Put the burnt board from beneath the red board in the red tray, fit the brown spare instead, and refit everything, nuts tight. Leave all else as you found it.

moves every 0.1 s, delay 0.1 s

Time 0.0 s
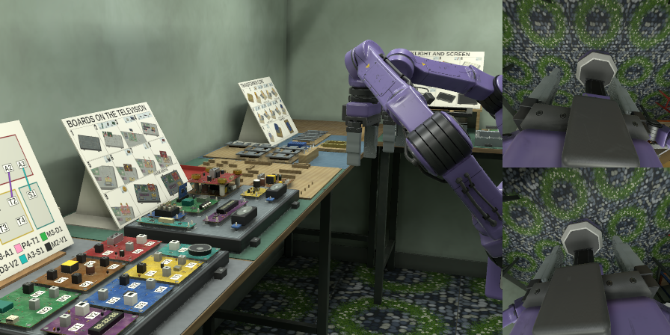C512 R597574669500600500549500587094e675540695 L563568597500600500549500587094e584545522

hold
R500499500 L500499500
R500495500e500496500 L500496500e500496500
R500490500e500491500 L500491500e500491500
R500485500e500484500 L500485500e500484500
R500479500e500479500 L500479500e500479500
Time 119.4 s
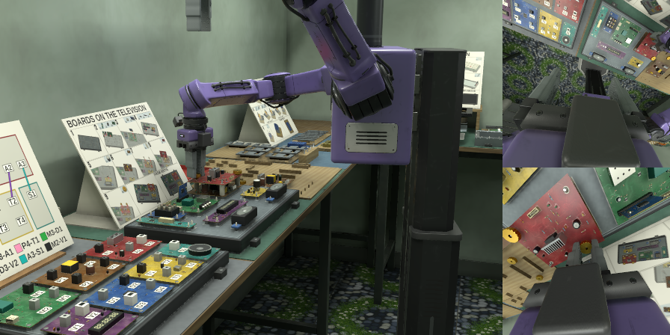C512 R463596674500600500444500417021e521539734 L474498584500600500512500599094e523474522

R502499497500419499500
R502500498499427499500
R502500498499438499500e502510498
R502498499499458499500
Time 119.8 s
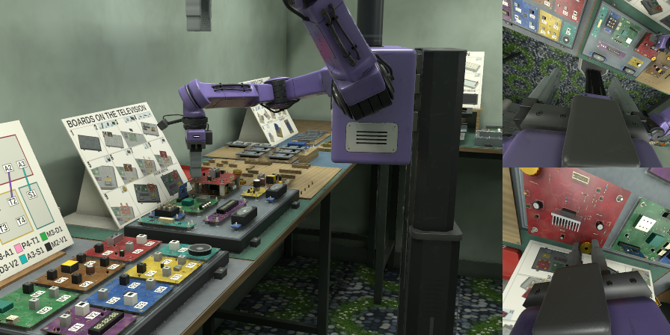C512 R463595674500600501525501403021e522543733 L474498583500600500512500599094e523474522

R502497499
R502497499
hold
hold
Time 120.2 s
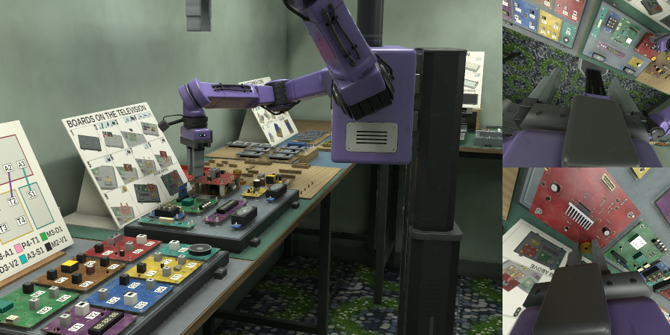C512 R463595674500600500551500414021e522545733 L474498583500600500512500599094e523474522

R502498499500500500500
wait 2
R502491499
R502483501500503500500
R505477507500516500500
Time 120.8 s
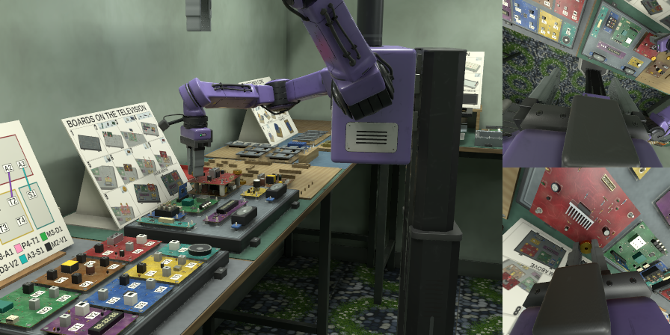C512 R463594674500600500551500414021e522545733 L474498583500600500512500599094e523474522

R507477516500531500500e508483513
R509484525500549500500e515482519
R511491532500561499500e521485522
R513497536500569499500e524484523
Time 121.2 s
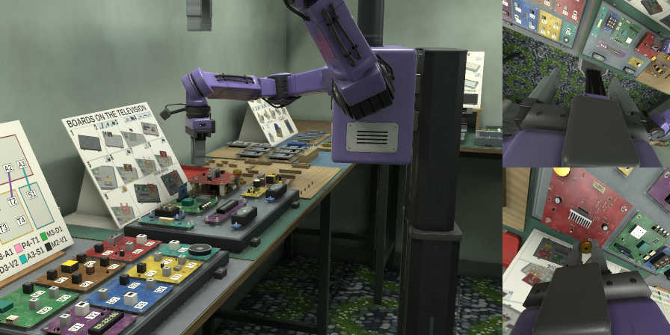C512 R464587677499600500528500404021e524540737 L475498583500600500512500599094e523474522

R514498537500572500500e527485523
R514500537500573500500e527486521
R514499537500573500500e529488520
R514500537500573499500e530488519
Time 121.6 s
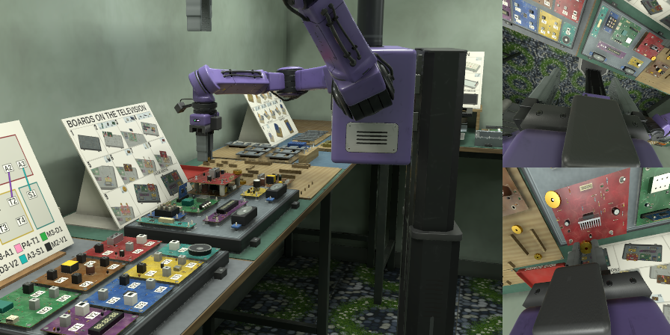C512 R469587689499600500454500411021e532535744 L475498583500600500512500599094e523474522

R514500538500572499500e528488516
R514500538500573499500e529489515
R513500537500573500500e528490513
R514499537500573500500e529492512
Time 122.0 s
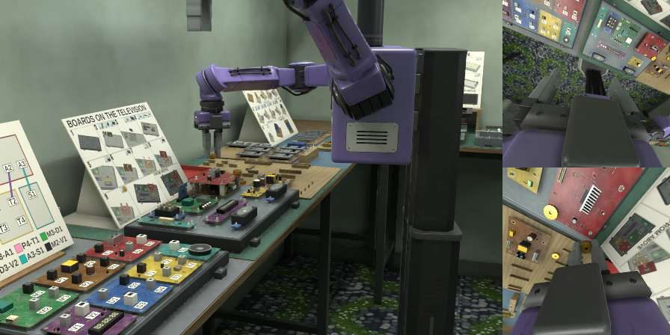C512 R473587700500600500405500470021e541531749 L475498583500600500512500599094e523474522

R514500537500573500500
R514500538500573500500
R514500537500573500500
R514500537500572499500
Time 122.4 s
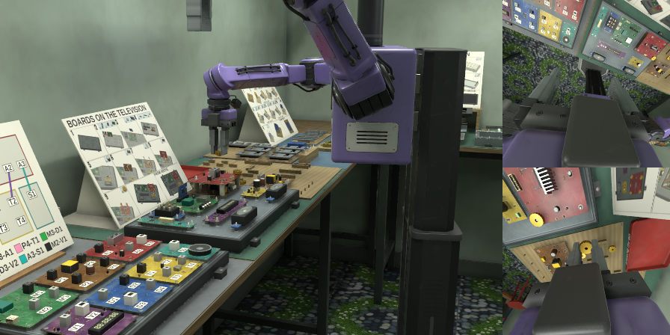C512 R477587712500600500412500547021e551529753 L475498583500600500512500599094e523474522

R513500536500571499500
R512502535500568500500
R512506533500564500500
R511514529500556500500
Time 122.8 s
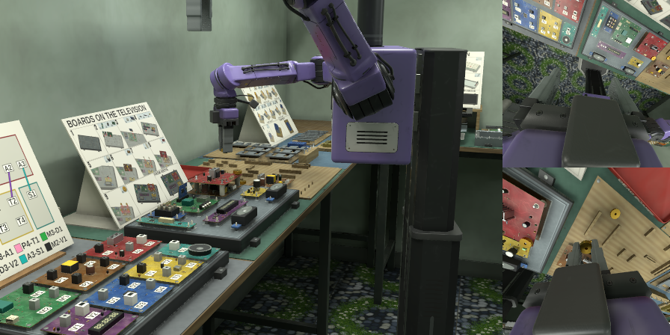C512 R481587724500600500470500595021e559526755 L475498583500600500512500599094e523474522

R509523524500547500500
R506536517500533500500
R504547510500520500500
R502553505e495510498
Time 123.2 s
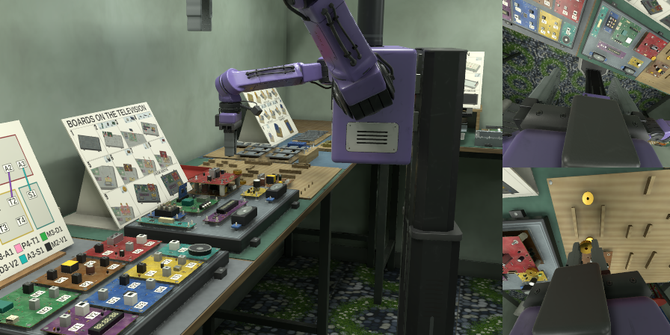C512 R485593732500600500524500597021e564527756 L475497583500600500512500599094e523474522

R501552502e492512498
R501543500
R500531500
R500518499
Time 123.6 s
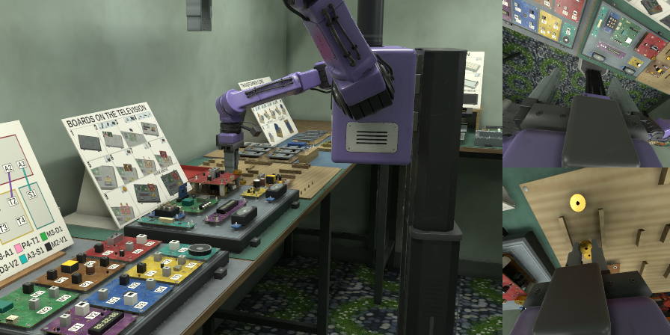C512 R485609733500600500532500595021e562530755 L475498583500600500512500599094e523474522

hold
hold
hold
hold
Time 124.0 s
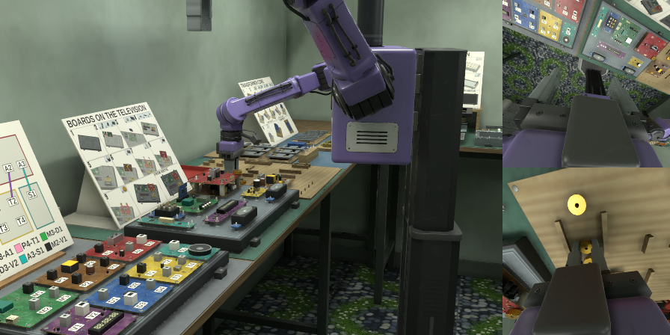C512 R485613733500600500532500595021e561531755 L475498583500600500512500599094e523474522

R500500500500501500513
hold
hold
hold
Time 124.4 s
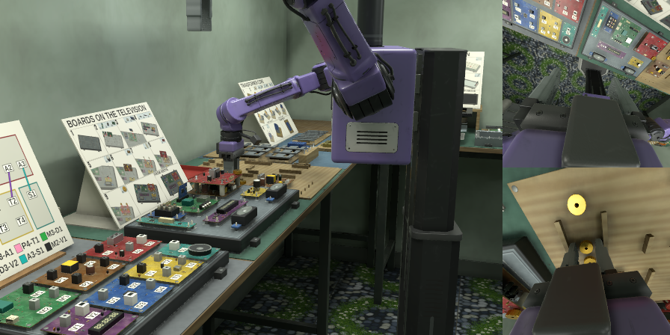C512 R485614733500600500533500594034e561531755 L475498583500600500512500599094e523474522

R500495500
R500486500
R500472500
R500456500
R500443498
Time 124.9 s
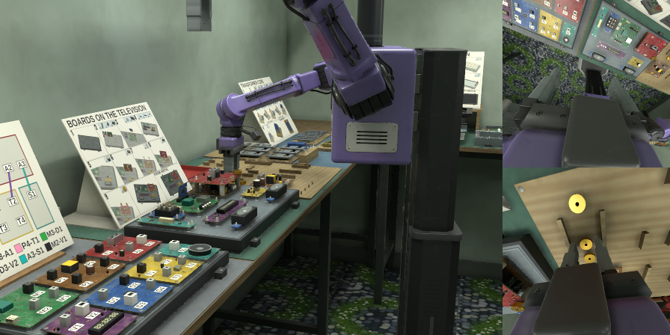C512 R485609733500600500533500594034e562530755 L475498583500600500512500599094e523474522

R501436495500501500500
R503443479500505499500
R507460454500512499500
R510478430500518499503
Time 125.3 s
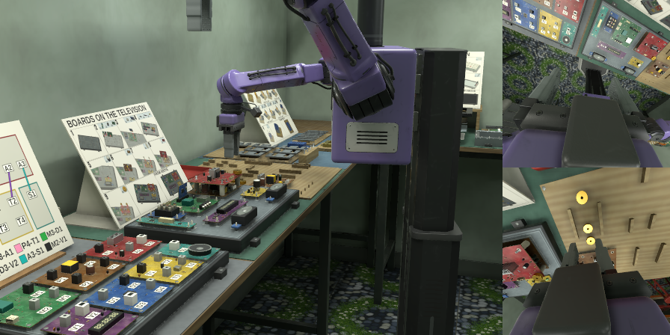C512 R485590730499600500535501594034e565527756 L475497583500600500512500599094e523474522

R513491414500522499500e471502494
R513496412500522500500e462502493
R513499417500521500500e458503490
R510503433500517500500e462504490
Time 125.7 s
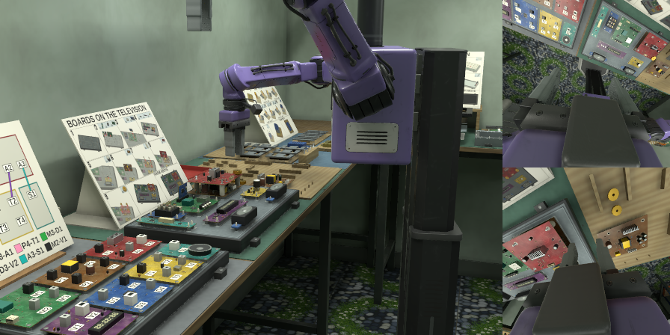C512 R489587705500600500555500583037e558527755 L475498583500600500512500599094e523474522

R508509454500512500500
R504511473499507500500
hold
R501504495
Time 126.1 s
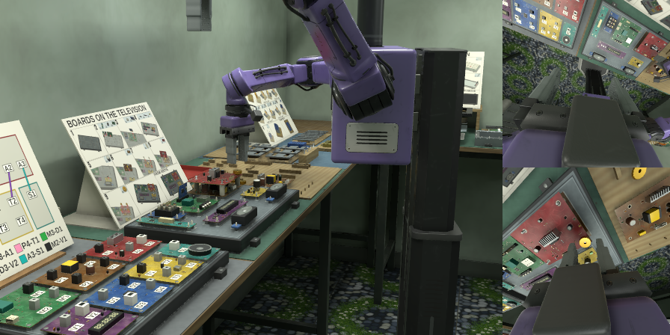C512 R491589690500600501566500575037e547528752 L475498583500600500512500599094e523474522

hold
hold
hold
hold
R500507500
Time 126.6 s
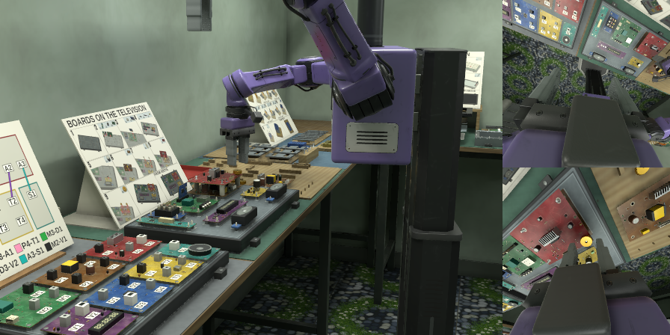C512 R491590689500600500566500575037e547528752 L475498583500600500512500599094e523474522

R500513500
R500519500
R500519500
R500514500
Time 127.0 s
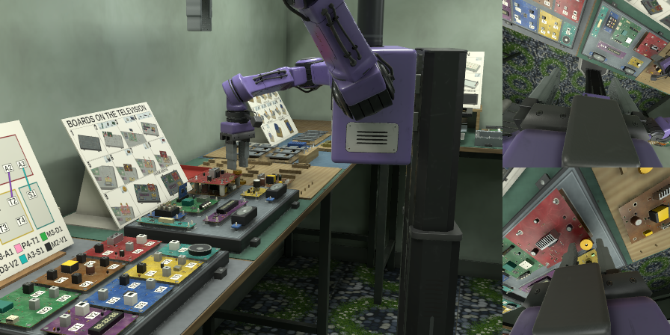C512 R491593689500600500566500575037e547529752 L475498583500600500512500599094e523474522

R501508499500500500463
hold
hold
hold
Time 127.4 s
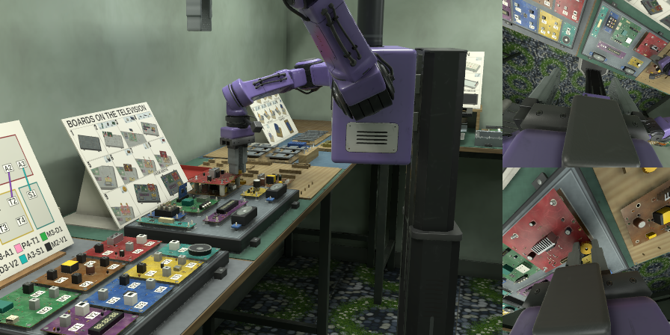C512 R491596689500600500566500575021e546530752 L475498583500600500512500599094e523474522

R501500500500498500500
R500500500500485500500
R500500500500468500500
R500500500500448500500e501505500
R500500500500433500500
R500500500500424500500
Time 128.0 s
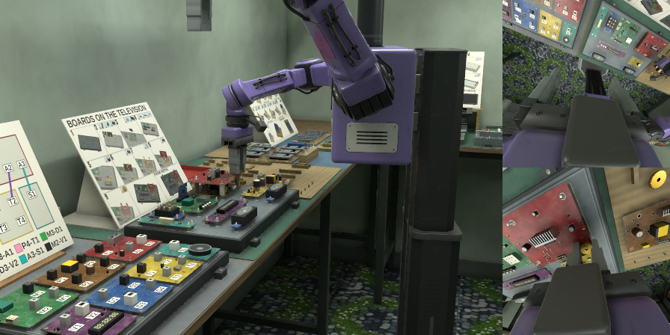C512 R491596689500600500545500590021e546530752 L475498583500600500512500599094e523474522

R500500499500420500500
R500500499500419500500e501506500
R500500499500418500500
R500500499500418500500
